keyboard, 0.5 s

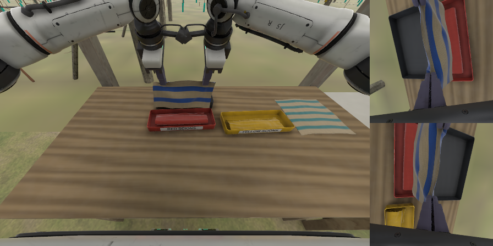R 84 260 452, 0 92 38, 0 -38 92, 2. L -88 261 453, 0 92 38, 0 38 -92, 2. Base. Head 0 49. Camera 472, 0 75 66, 100 0 0

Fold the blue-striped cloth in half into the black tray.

R> a2 f4 w78 i8 x2 L> a5 f4 w78 i8 x2
